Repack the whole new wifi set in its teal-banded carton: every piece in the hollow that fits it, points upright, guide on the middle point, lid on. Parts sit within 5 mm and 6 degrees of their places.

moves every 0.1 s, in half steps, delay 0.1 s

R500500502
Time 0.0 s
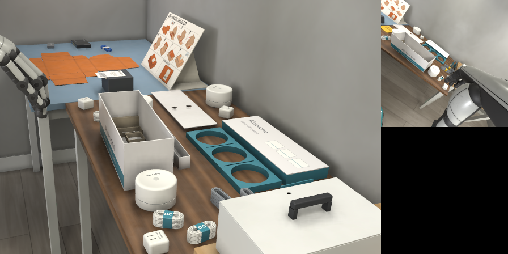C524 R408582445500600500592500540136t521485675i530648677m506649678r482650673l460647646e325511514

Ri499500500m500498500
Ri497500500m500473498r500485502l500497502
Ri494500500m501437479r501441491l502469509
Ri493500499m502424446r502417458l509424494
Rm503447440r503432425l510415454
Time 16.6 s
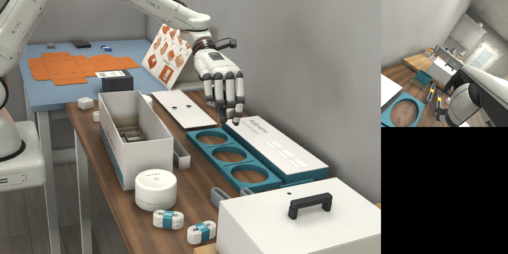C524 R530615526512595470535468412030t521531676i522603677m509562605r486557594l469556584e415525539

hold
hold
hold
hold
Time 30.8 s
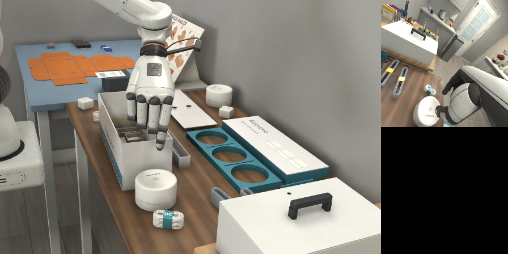C524 R486620490499600501500501400020t521537677i521596678m509561605r486557594l470556584e388512522

R521564412514514498500
R519568420512512498500
R515558438508510498500
R509544454506508496500
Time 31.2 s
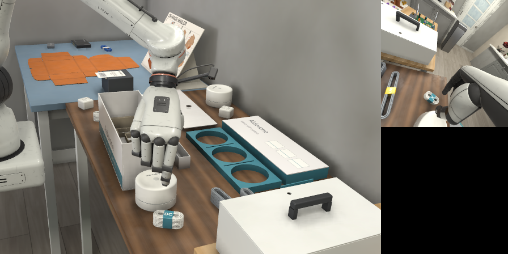C524 R491633474499599512491512401020t521537677i521596678m509562605r486557594l470556584e400516516

R504524476502504496500
R502514488500502498500
R500506496500502500500
hold
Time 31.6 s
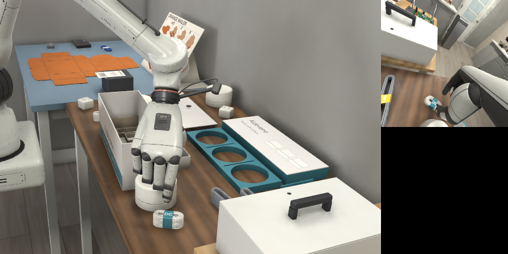C524 R492637470501599514489514402020t521537677i521596678m509562605r486557594l470556584e403517515

hold
hold
R500498500
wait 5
R498498502
hold
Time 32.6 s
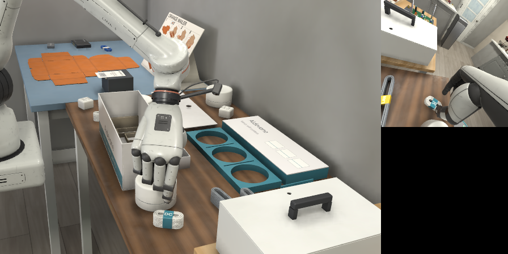C524 R492637470501599514489514402020t521537677i521596678m509562605r486557594l470556584e403517515

hold
hold
R498520502
R498542502
R498556500
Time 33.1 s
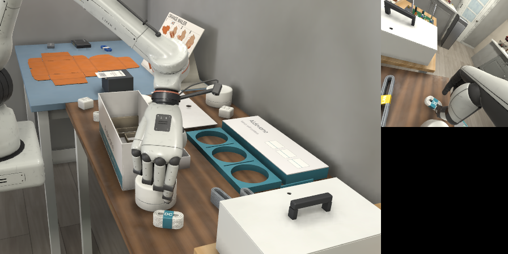C524 R491640470501599514489514402020t521537677i521596678m509562605r486557594l470556584e405518514

R498556500
R498550502
R498538502
R498528500
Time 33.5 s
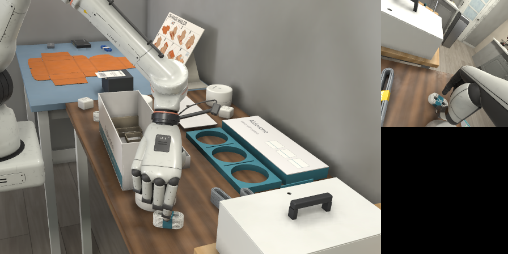C524 R492652471501599514489514402020t521537677i521596678m509562605r486557594l470556584e410521513

R498520500
R498510500
hold
hold
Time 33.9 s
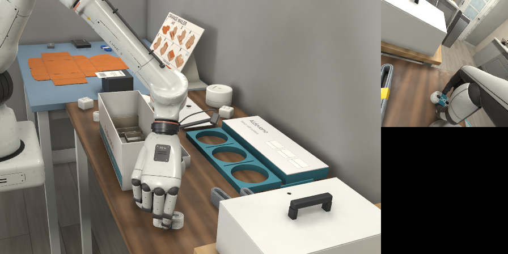C524 R491656470501599514489514402020t521537677i521596678m509562605r486557594l470556584e412522513

Rt500504500i500496500
Rt500506500i500494500
Rt500506500i500493500
Rt500501499i500498499
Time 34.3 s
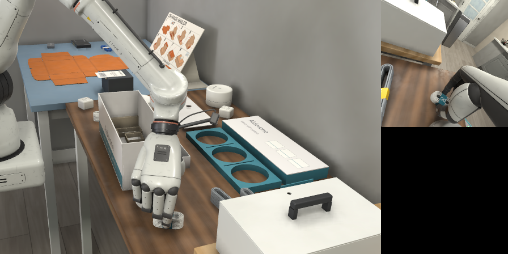C524 R491656470501599514489514402014t521541677i521592679m509562605r486557594l470556584e412522513

R498500500t501505498i501494498m500500499r500500498l500500499
Rt501510497i502490497m500499495r500500496l500500496
Rt501513497i502488497r500500496l501500496
Rm500500495r500500496l501501496
Rm500500495r500500496l501501497
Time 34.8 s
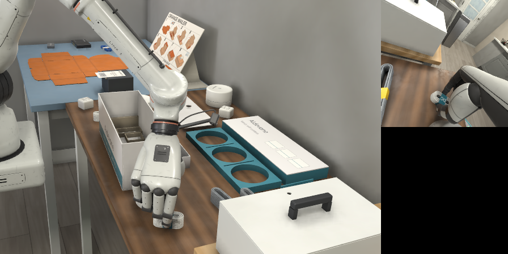C524 R491656470501599514489514402012t521542676i522590678m509561601r486557590l470556580e412522513

Rr500500496l501501497
Rm500500496r500501496l500501497
R498496502m500500496r499501496l500501497
R498480502
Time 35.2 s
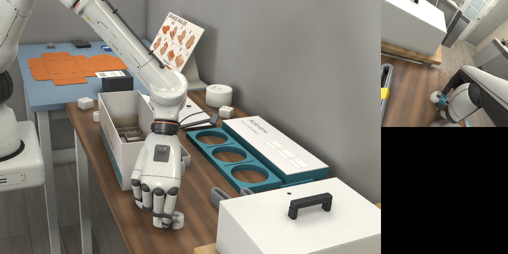C524 R491656470501599514489514402012t521543676i522590678m509561596r486558585l470558576e412522513

R498460502i501488497m500500496r499501496l500501497
R498436502
R498416508500498500500m500501497r500501497l500501498
R494402520m500502498r500502498
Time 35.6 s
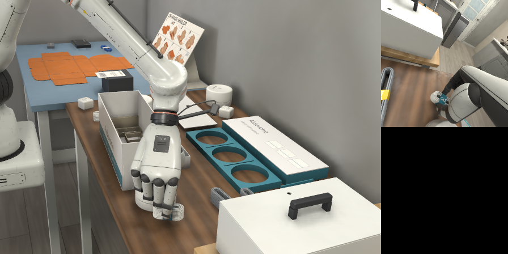C524 R491646471501599514489514402012t521543676i522590678m510562591r486558581l469559573e405518515

R490398534498496500500
R483408550498494500500
R479418566498492500500
R475432582496490500500
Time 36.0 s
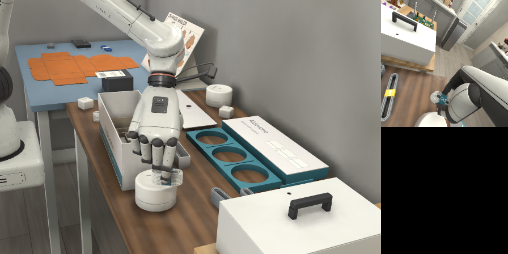C524 R489625479502599512493512401013t521543676i521590678m510563589r486560580l469559572e391513519

R471452592496488500500
R469470602496486498500
R467484604496486498500
R467494606498486498500
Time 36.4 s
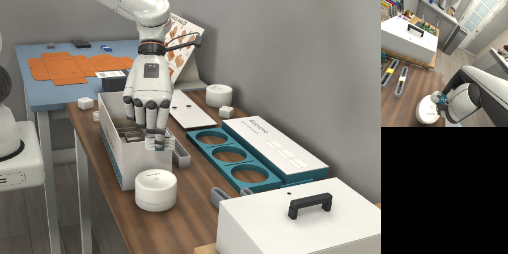C524 R483616499503600508502508400013t521543676i521590678m510563589r486560580l469559572e379511523

R467500608498486500500
R467502608498486500500
R467500606498486498500
R465500608498486498500
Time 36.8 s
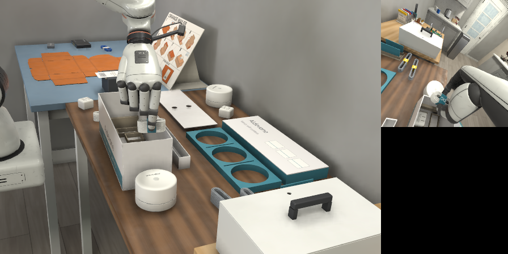C524 R476615522504600504512503401013t521543676i521590678m510563589r486560580l469559572e373510523

R467500606498486498500
R467502604498486498500
R467502604498486498500
R467502606500486498500
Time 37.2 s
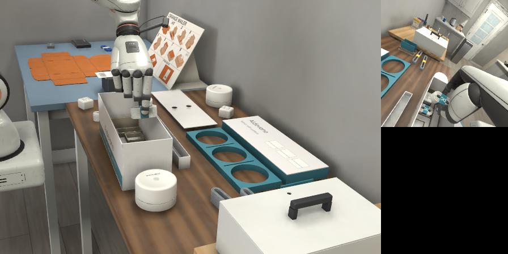C524 R469615545507600500522499403013t521543676i521590678m510563589r486560580l469559572e374510525

R469502602500486498500
R475502582500488498500
R483500554500492500500
R490500530
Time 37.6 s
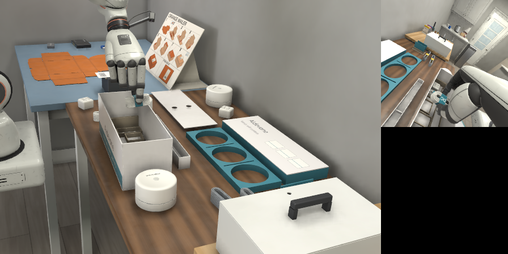C524 R464615564509600498531496405013t521543676i522590678m510563589r486560580l469559572e376511529

R496500514
R498500504502498500500
R498500502502498500500
hold
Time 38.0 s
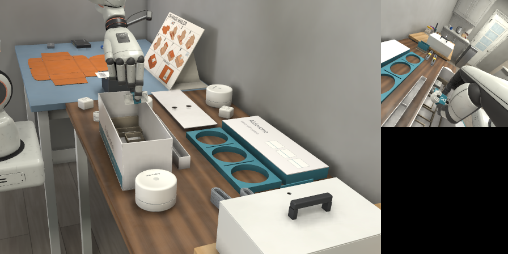C524 R463615567509600499532496405013t521543676i521590678m510563589r486560580l469559572e376511529

hold
hold
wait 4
R500500496
hold
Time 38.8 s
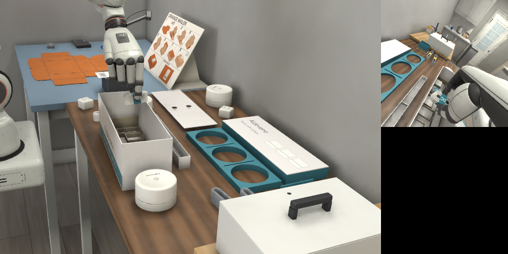C524 R463615567509600499532497405013t521543676i521590678m510563589r486560580l469559572e376511529

hold
R500498498
hold
R500502498
R502518500496500500500
R502538502494502498500
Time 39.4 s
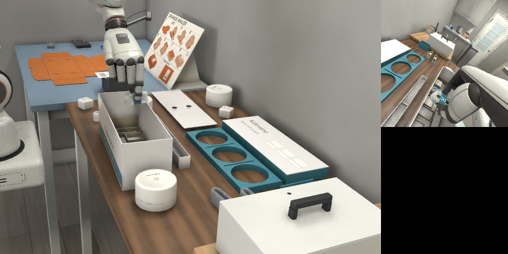C524 R463617567509600498532496405013t521543676i521590678m510563589r486560580l469559572e377511530

R502560502
R500574500
R500580498
R498578498
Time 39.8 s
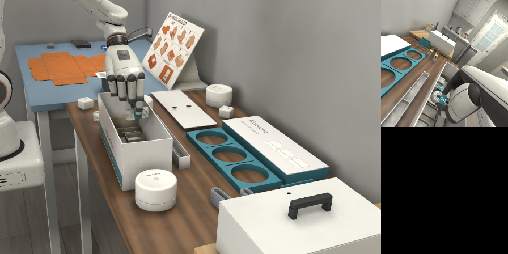C524 R463632568510599496531493405013t521543676i522590678m510563589r486560580l469559572e384513538

R498574498
R498568498
R500548498
R498532498
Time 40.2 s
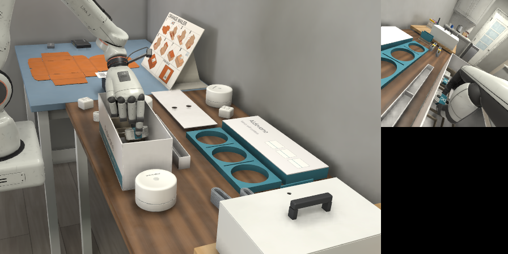C524 R463647568510599496531493405013t521543676i521590678m510563589r486560580l469559572e390516544

R498518498
R496512500
R496508500
R496506500500500502500
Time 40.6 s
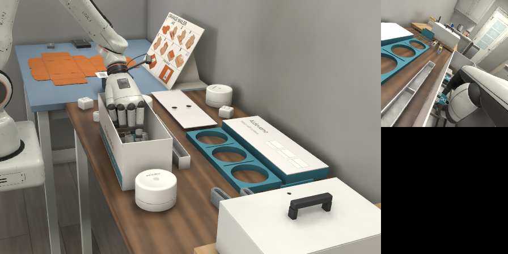C524 R463651568510599496531494405013t521543676i521590678m510563589r486560580l469559572e391517546

R500506496502500506500
R504508494506500508500
R504510494508502510500
R504508494506502510500t500508498i501491498r500501500
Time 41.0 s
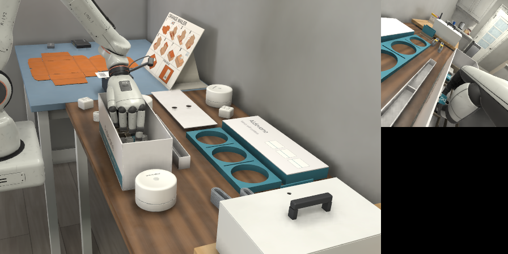C524 R463653567504600500531498405013t522543676i522590678m510563589r486560580l469559572e393517546

R502504496t500503499i500497499
R500500498t500499500i500501500r500499500
Rt500499500i500501500r500499500
R500498498t500498500i500501500
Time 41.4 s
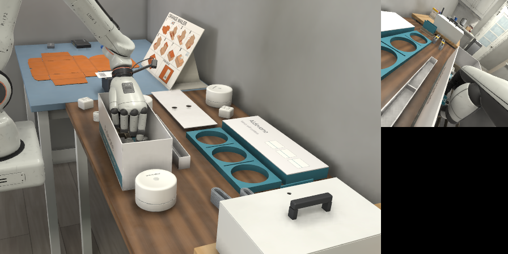C524 R463653567502600501531500405016t521541676i521592678m510563589r486560580l469559572e394517546

Rt500498500i500502500
Rt500497500i500503500
Rt500499500m500500501l500500501
Rt500499500m500499504r500499503l500499502
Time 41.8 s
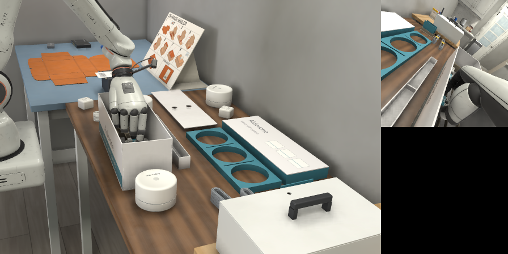C524 R463653567502600501531500405020t521538676i521595678m510563590r486560580l469559572e394517546

Rm500499508r500496504l501496504
Rm500497507r500498508l501497507
Rm499499509l501499504
Rm499500507r500499505l501500503
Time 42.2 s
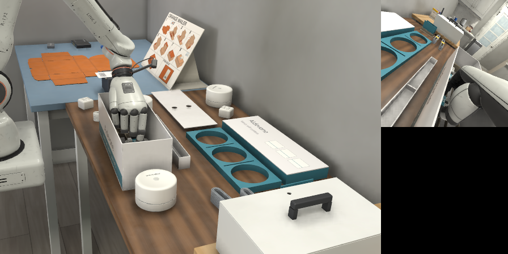C524 R463653567502600501531500405019t521538676i521596678m509560599r486557588l469556579e394517546

Rm499502505r500500503l501500502
Rt500499500m500501503r500500503l500500502
R500496498m500501503r500500503l500500502
R498480498m500500502r500500503l500500503
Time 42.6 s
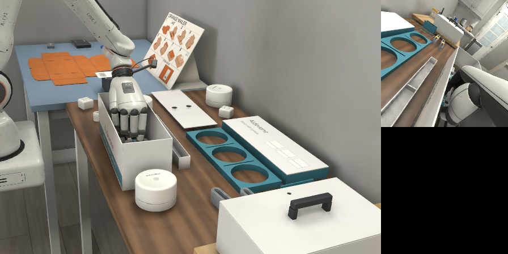C524 R463653567502600501531500405020t521538676i522596678m509562604r486556592l469556581e394517546

R498460498
R498432498l501500502
R500412498
R500400498
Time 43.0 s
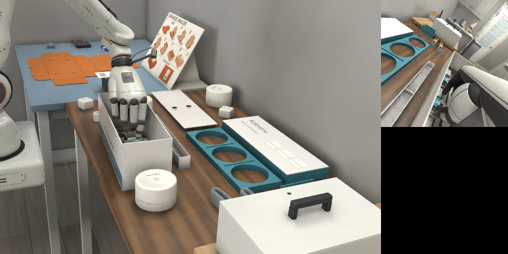C524 R463640567502600501531500405020t521537676i522596678m509562605r486557594l470556584e387514539

R498400498500500502500
R498400502
R494408508t500497500i500502499
R476440540498504500500t500496500i500503499
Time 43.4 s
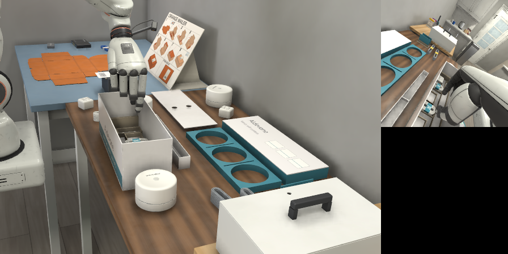C524 R463618568501600502531501405021t521537676i522596678m509562605r486557594l470556584e379511531

R455474571498506500500
R443494591498506502500
R443500593500508502500
R441502595502508502500
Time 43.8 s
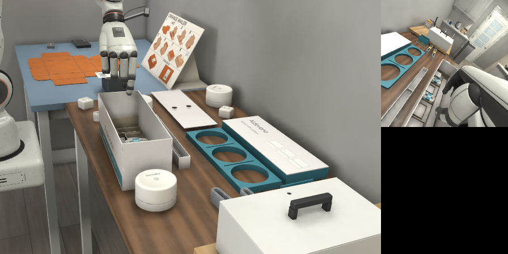C524 R452615586502600500526499403026t521533676i522599677m509562605r486557594l470556584e381513538

R441502593502506504500
R441502591500506504500
R441506593500506504500
R443520591502506502500
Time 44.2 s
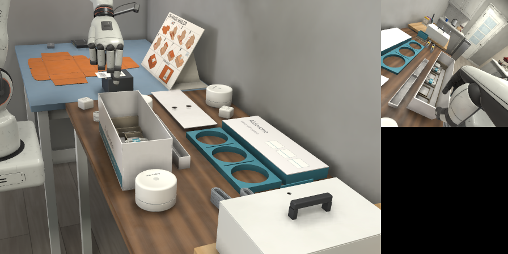C524 R440615606501600499521498402026t521533676i522599677m509562605r486557594l470556584e384516551

R447536585502506502500
R455560569502506502500
R465578554504504502500
R476574534504502502500
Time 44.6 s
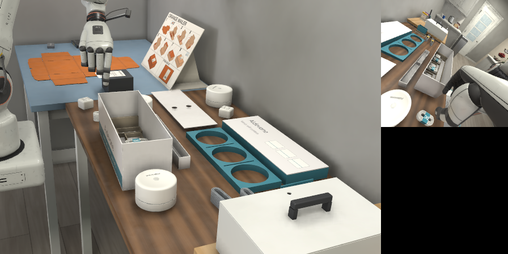C524 R430627622501600498517498401026t521533676i522599677m509562605r486557594l470556584e385523566

R486558518
R494532506
R496518502
hold
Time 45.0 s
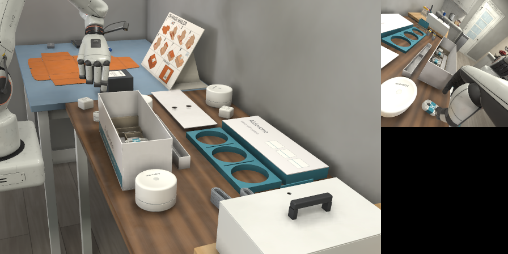C524 R428636625500600499516499401026t521533676i522599677m509562605r486557594l470556584e386526570

R500502498
hold
hold
hold
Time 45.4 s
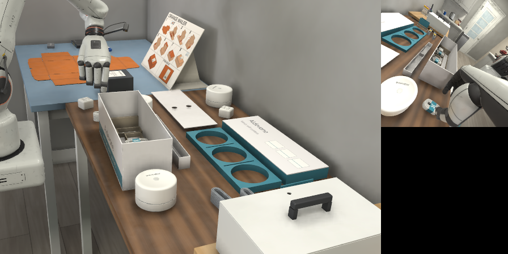C524 R428636625500600500517500401026t521533676i522599677m509562605r486557594l470556584e386526570

R498520498500502500500
R498542498
R500556498
R500558498502502502500
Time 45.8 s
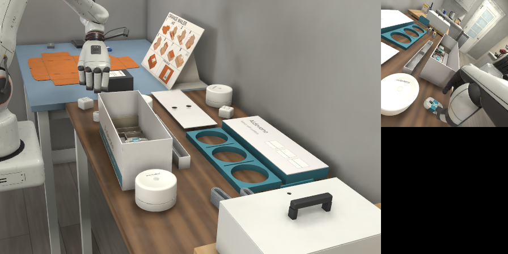C524 R428644625500600499516499401026t521533676i522599677m509562605r486557594l470556584e387529573

R500550498
R500538498
R498526498
R498520498
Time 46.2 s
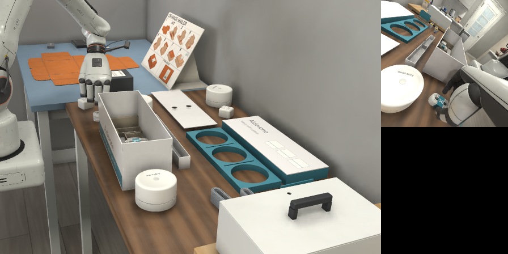C524 R428653625499600500515500401026t521533676i522599677m509562605r486557594l470556584e389532577

R500510498
hold
hold
Rt500503500
Rt500509500i499494500
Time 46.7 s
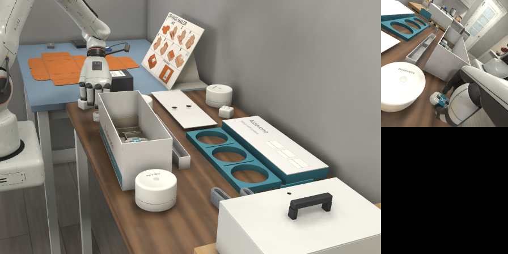C524 R428655625499600500515500401026t521533676i522599677m509562605r486557594l470556584e389532577

Rt501511500i500490500
Rt500505500i500490500
Rt500497500i500496500
Rt500502499i500499499
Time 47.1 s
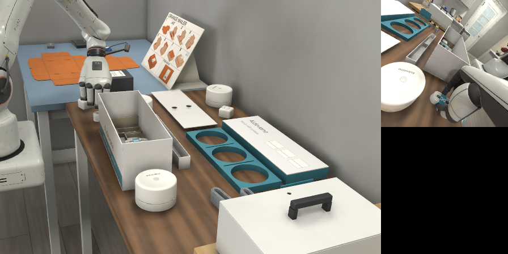C524 R428655625499600500515500401014t521541677i522592678m509562605r486557594l470556584e389532577

Rt501509498i501496498m500500497r500501497l500500498
Rt501513497i501491497m500499495r500500496l501500496
Ri501490498m500500495r500500496
Rt500509498m500500495r500500496l501501496
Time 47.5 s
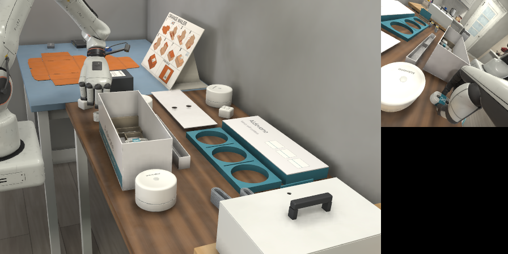C524 R428655625499600500515500401012t522543676i522591677m509561602r486557590l470556581e389532577

Ri502490498m500500495r500500496l501501496
Rt501510498i502489497m500500496r499500496
Ri501489497m500500496r499501496l500501497
R498496498m500500496r500501496l500501497
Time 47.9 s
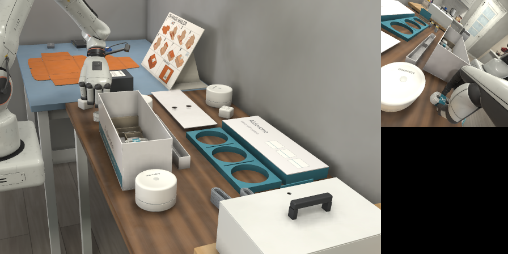C524 R428655625499600500515500401012t521543676i522590677m509562596r486557586l470557577e389532577

R498480498m500500496r500501496l500501497
R500460498m500501496r500501497l500501497
R504434496
R506416488502498500500t501511497m500502498r499502499l500501499
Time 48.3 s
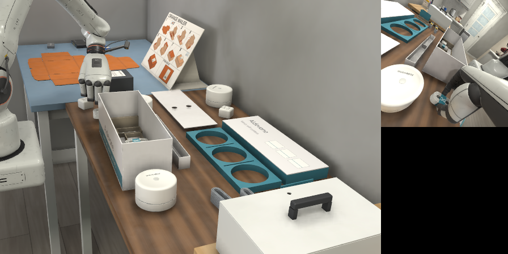C524 R428649625499600500515500401012t521543676i522590677m509562591r486558581l469558573e388529574

R514402478504496500500
R522400468504496498500
R530400460506496498500r500502499
R535406454508496498500
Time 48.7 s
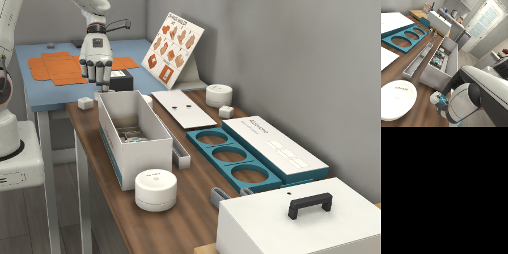C524 R432628620500600504518504402013t521543676i522590677m509564589r486559580l469559573e385520560

R547428439510492498500
R559452425512490496500
R567474415514490496500
R565492415514490496500
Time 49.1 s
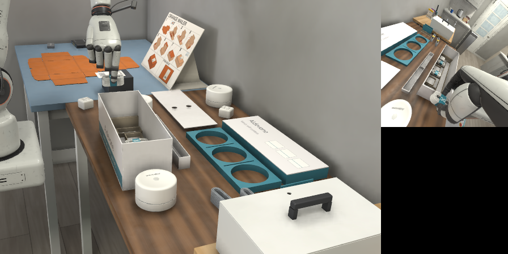C524 R443614607501599514524514404013t521543676i522590677m509564589r486561580l469559572e381513542

R553500429510490498500
R539500448508494498500
R522500470504498498500
R512500484500498498500
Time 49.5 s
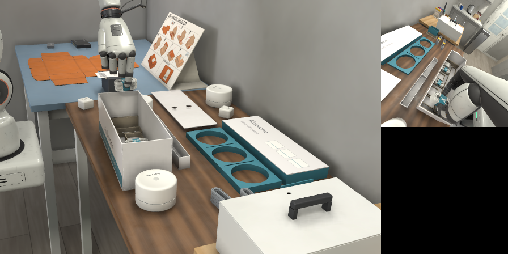C524 R453614594500597523530522407013t521543676i522590677m509564589r486561580l469559572e378511532

R504500494
R502498496500500498500
hold
hold
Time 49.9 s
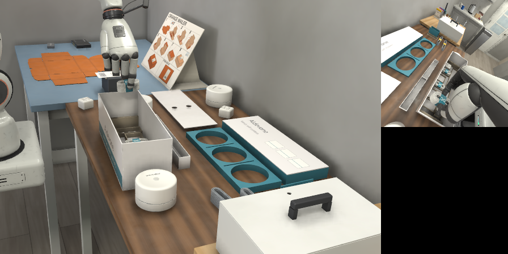C524 R454614593501597523531521407013t521543676i522590677m509564589r486561580l469559572e377511532

hold
hold
hold
R500524500498500500500
R502552500496500500500
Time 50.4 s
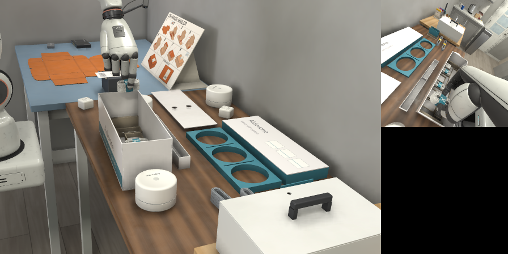C524 R455616593501598522531521407013t521543676i522590677m509564589r486561580l469559572e378511533

R502574500
R500584498
R498586498
R498584496
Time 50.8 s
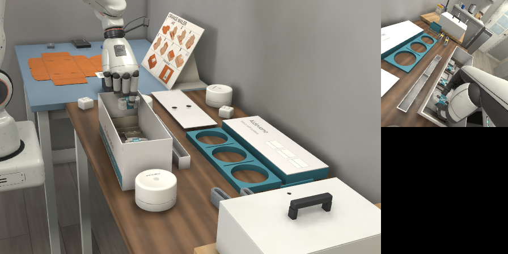C524 R455634593501598520531519407013t521543676i522590677m509564589r486561580l469559572e384513540

R498572496
R500558496
R500538498
R498526496
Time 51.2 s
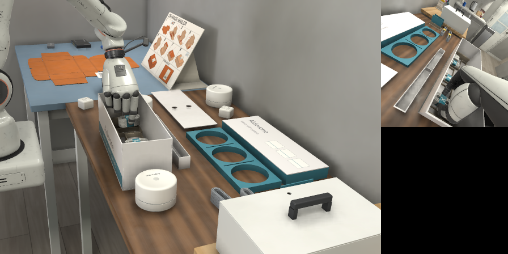C524 R455647593501598521531519407013t521543676i522590677m509564589r486561580l469559572e388516546

R498514496
R496506494500500502500
R498504496498500504500
R502508500498500504500
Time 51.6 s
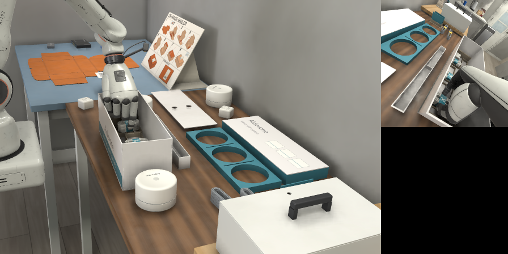C524 R454650593499598520530519407013t521543676i522590677m509564589r486561580l469559572e389516547

R504510502496498506500
R502510502496498508500t500508498i501492498
R500508502t500503499i501497499
Rt500499500i500501500
